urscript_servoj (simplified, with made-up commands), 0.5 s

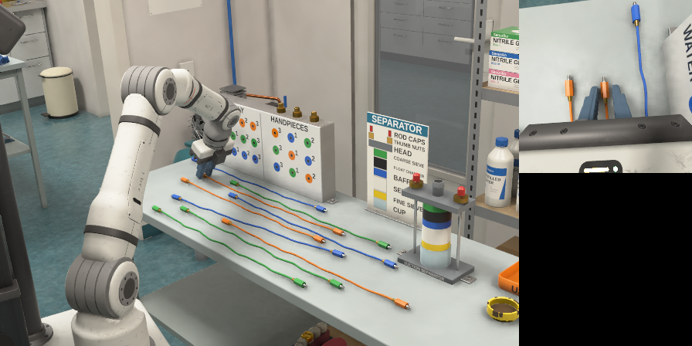R joints -41 33 87 35 51 -82, 475 498 16, -12 48 -87, 97 24 -1, 20. Torso joints 337. Base. Camera -160 -1192 722, 40 84 -37, 89 -45 -6
servoj([-0.7232, 0.5785, 1.5140, 0.6076, 0.8903, -1.4351])
rq_move(209)
set_torso([0.337])
set_base([0.000, 0.000, 0.0000])

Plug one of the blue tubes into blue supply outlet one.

servoj([-0.7230, 0.5780, 1.5161, 0.6084, 0.8892, -1.4365])
rq_move(255)
set_base([0.000, 0.000, -0.0001])
